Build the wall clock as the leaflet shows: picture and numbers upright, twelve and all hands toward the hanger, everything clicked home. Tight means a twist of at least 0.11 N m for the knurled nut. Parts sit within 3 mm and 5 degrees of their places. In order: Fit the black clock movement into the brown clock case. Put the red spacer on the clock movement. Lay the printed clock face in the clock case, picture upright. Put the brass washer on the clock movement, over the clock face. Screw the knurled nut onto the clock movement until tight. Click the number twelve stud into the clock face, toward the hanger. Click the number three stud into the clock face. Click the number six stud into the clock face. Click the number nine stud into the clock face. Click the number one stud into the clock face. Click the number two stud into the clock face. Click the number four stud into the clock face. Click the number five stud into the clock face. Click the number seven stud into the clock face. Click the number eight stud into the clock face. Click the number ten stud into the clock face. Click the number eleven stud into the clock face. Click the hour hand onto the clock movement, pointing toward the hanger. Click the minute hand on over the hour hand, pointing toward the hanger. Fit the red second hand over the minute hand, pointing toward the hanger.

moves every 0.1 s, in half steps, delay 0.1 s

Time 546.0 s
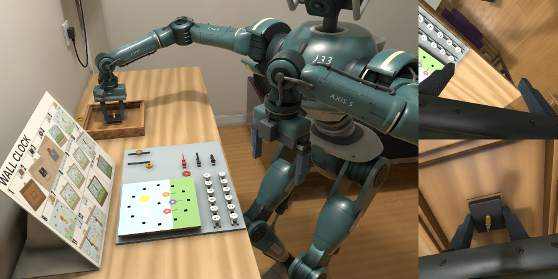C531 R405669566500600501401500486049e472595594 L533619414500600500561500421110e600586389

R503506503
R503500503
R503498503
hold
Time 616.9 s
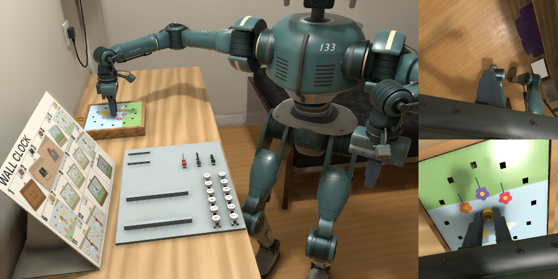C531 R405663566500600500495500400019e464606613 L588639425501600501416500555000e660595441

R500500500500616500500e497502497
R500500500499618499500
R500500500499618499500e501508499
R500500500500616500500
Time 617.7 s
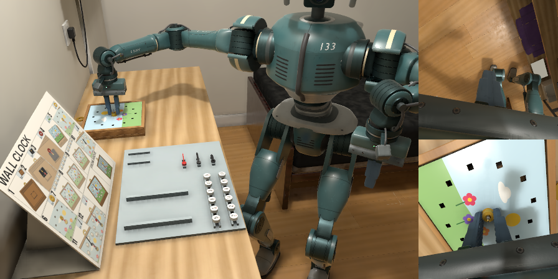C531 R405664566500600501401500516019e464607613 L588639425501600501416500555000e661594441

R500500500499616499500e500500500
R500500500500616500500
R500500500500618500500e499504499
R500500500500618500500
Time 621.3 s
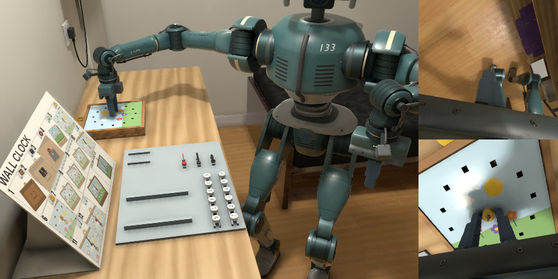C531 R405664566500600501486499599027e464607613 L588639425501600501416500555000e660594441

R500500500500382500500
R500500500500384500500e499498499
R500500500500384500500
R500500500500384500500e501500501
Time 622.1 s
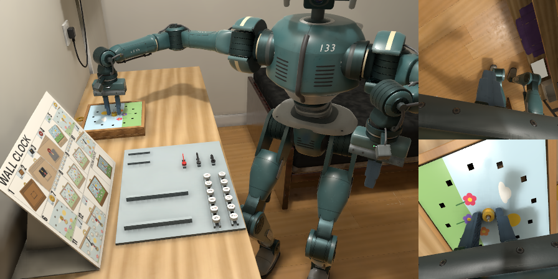C531 R405664566500600501404500473027e464606613 L588639425501600501416500555000e660594441

R500500500500384500500
R500500500500384500500e499500499
R500500500500382500500
R500500500500382500500e499500499
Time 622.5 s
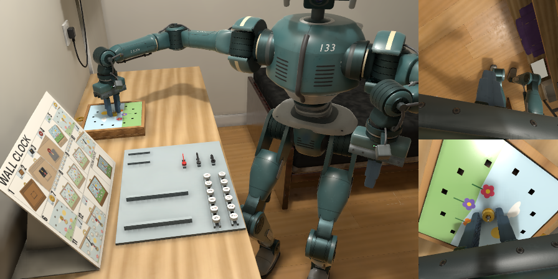C531 R405664566500600501456501410027e464606613 L588639425501600501416500555000e660594441

R500500500501382501500
R500500500501408501500
R500500500500454500500
hold
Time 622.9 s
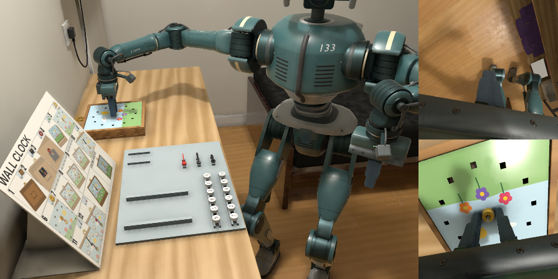C531 R405664566500600501517501401027e464606613 L588639425501600501416500555000e660594441

hold
R500500500500500500500
hold
hold
R500500500500500500473
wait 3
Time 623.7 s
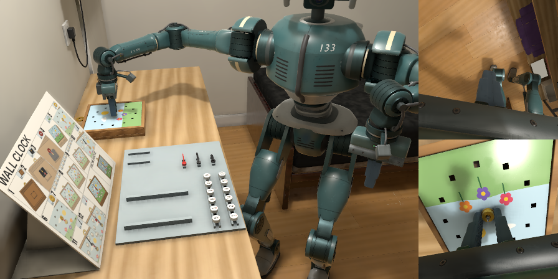C531 R405664566500600501517501402019e464606613 L588639425501600501416500555000e660594441

hold
hold
R500500500500526500500e500506500
R500500500500570500500
R500500500500604500500
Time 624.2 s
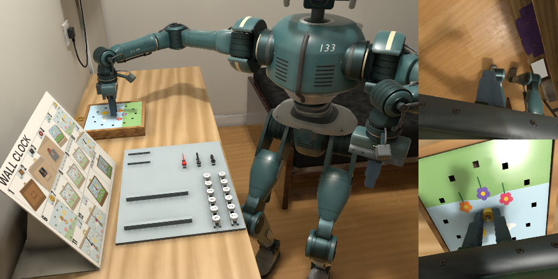C531 R405664566500600501504501400019e464606613 L588639425501600501416500555000e660595441

R500500500500616500500e501506499
R500500500500616500500
R500500500499616499500
R500500500499616501500
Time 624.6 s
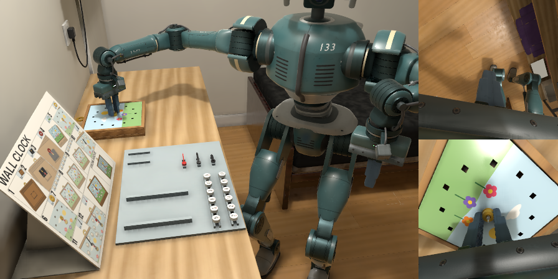C531 R405664566500600501430501429019e464606612 L588639425501600501416500555000e660594441

R500500500500618500500e501504501
R500500500500618500500
R500500500500616500500
R500500500499616501500e500502500
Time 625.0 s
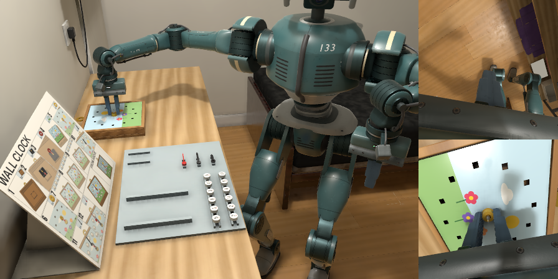C531 R405664566500600501400500506019e464606613 L588639425501600501416500555000e660594441

R500500500499618501500
R500500500499618499500e499504499
R500500500499618499500
R500500500500616500500e499504499
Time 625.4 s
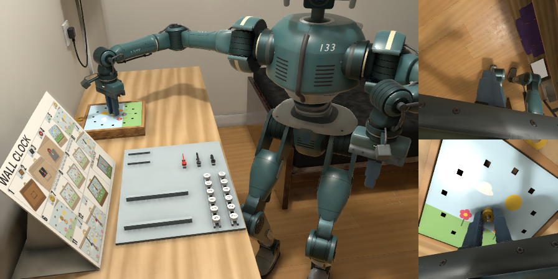C531 R405664566500600501438500579019e464607613 L588639425501600501416500555000e660595441

R500500500500616500500
R500500500500616500500e503508500
R500500500500618500500
R500500500500618500500
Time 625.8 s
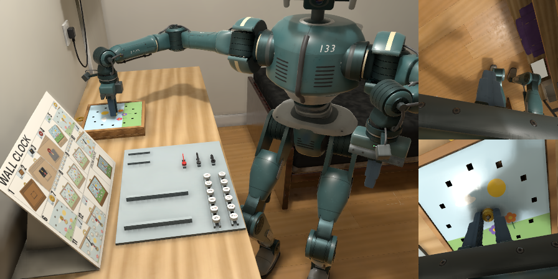C531 R405664566500600501518499598019e464608612 L588639425501600501416500555000e660594441

R500500500500616500500
R500500500500616500500e501504501
R500500500499616501500
R500500500499618501500
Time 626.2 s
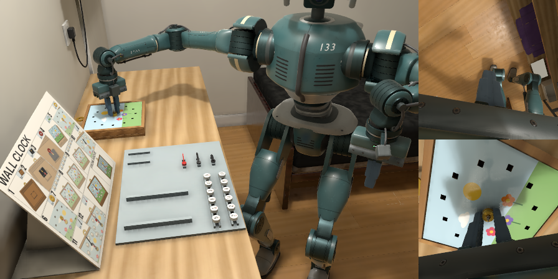C531 R405664566500600501585500552019e464608613 L588639425501600501416500555000e660595441

R500500500499618499500e499502499
R500500500499616499500
R500500500500616500500e503510500
R500500500500592500500
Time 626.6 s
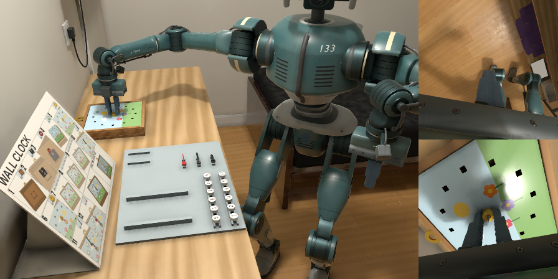C531 R405664566500600501598500481019e464608613 L588639425501600501416500555000e660595441

R500500500500548500500
hold
hold
hold
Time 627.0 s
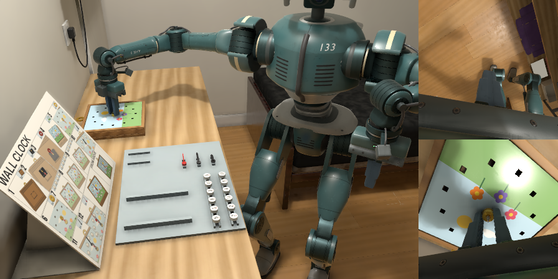C531 R405664566500600501582501442019e464609612 L588639425501600501416500555000e660594441

R500500500500500500510
R500500500500500500508
hold
hold
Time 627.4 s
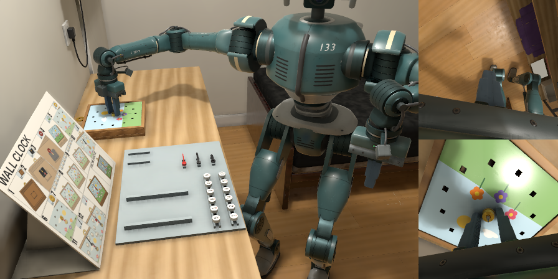C531 R405664566500600501582501442027e464609612 L588639425501600501416500555000e660594441

R500500500500474500500
R500500500500428500500
R500500500500394500500
R500500500500382500500e500500500
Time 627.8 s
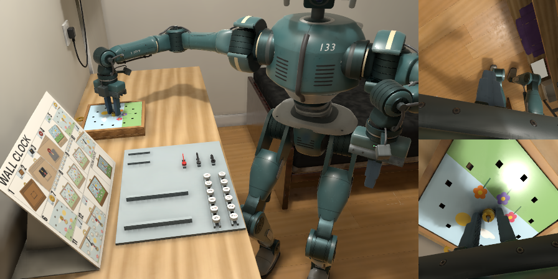C531 R405664566500600501596500472027e464608613 L588639425501600501416500555000e660594441

R500500500500382500500
R500500500500382500500
R500500500501382501500e500500500
R500500500501382501500
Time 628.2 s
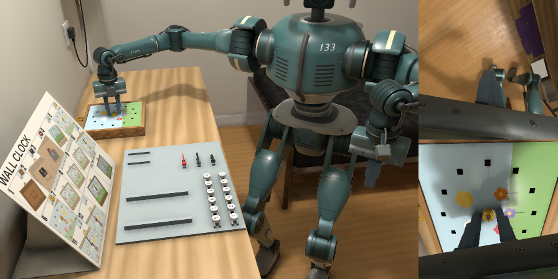C531 R405664566500600500584500554027e464608613 L588639425501600501416500555000e660594441

R500500500500382500500
R500500500500382500500e500500500
R500500500500382500500
R500500500500382500500
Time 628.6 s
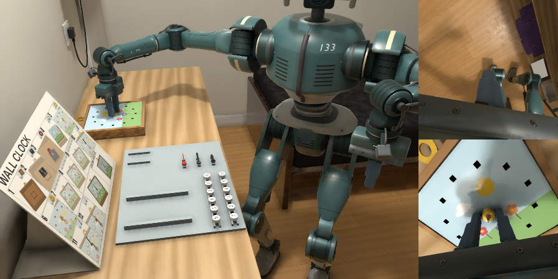C531 R405664566500600500515500599027e464607613 L588639425501600501416500555000e660594441

R500500500501382501500e500500500
R500500500501382501500
R500500500500382500500
R500500500500380500500e500500500
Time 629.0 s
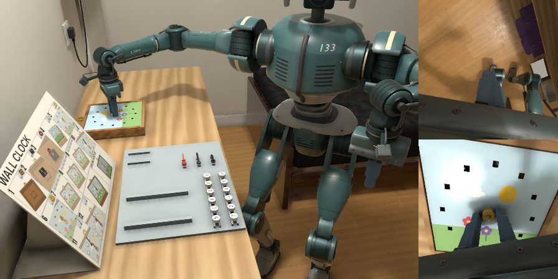C531 R405664566500600501435499576027e464607613 L588639425501600501416500555000e660594441

R500500500500382500500
R500500500500382500500
R500500500500382500500e501498501
R500500500500380500500
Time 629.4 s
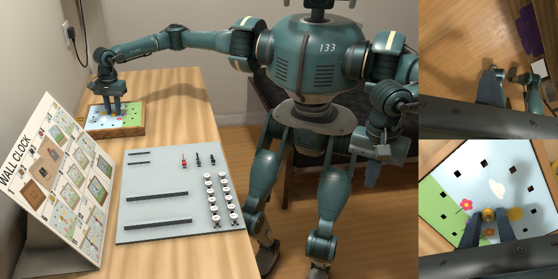C531 R405664566500600501400500500027e464606613 L588639425501600501416500555000e660594441

R500500500500382500500e499502499
R500500500501382501500
R500500500501408501500
R500500500500452500500
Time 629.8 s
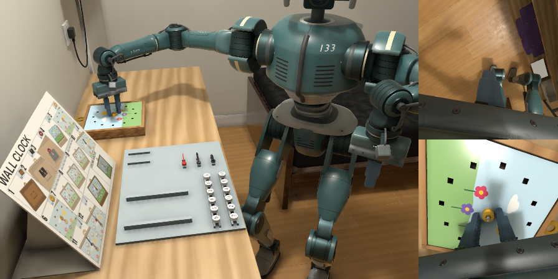C531 R405664566499600501433500426027e464606613 L588639425501600501416500555000e660595441

hold
hold
hold
R500500500500500500473
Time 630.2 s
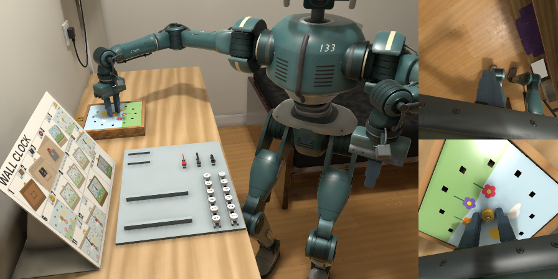C531 R405664566500600500442500418027e464606613 L588639425501600501416500555000e660595441

hold
hold
hold
R500500500500526500500e499504499
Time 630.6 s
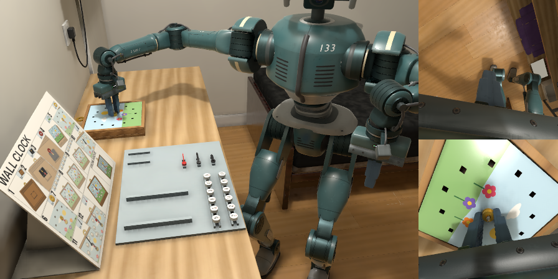C531 R405664566500600500443500418019e464606613 L588639425501600501416500555000e660595441

R500500500500572500500
R500500500500608500500e501508499
R500500500500620500500
R500500500499620499500
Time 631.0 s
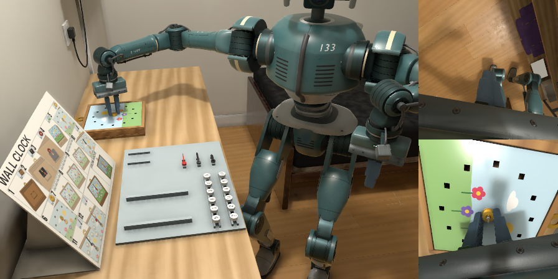C531 R405664566500600501404500471019e464607613 L588639425501600501416500555000e660594441

R500500500499620499500e501504501
R500500500500620500500
R500500500500620500500
R500500500500620500500e500500500
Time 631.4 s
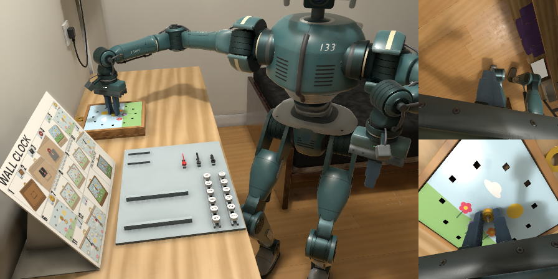C531 R405664566500600501416499554019e464607613 L588639425501600501416500555000e661594441

R500500500500622500500
R500500500499620499500e499504499
R500500500499620499500
R500500500500620500500e503508500
